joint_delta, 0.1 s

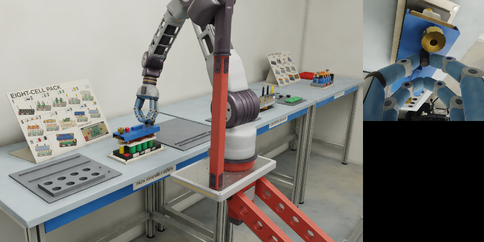R joints 7 23 118 23 51 136, 696 21 1002, -13 32 -94, -94 -34 1, 9, tips 19 -11 146, 18 14 146, -18 4 145, -18 -5 145. Torso joints 450. Base. Camera -374 989 1430, 64 -72 -29, -74 -67 1

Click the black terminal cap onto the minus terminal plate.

R501503507507485495491t500526485i500462477m500466475r500534476 B500500500
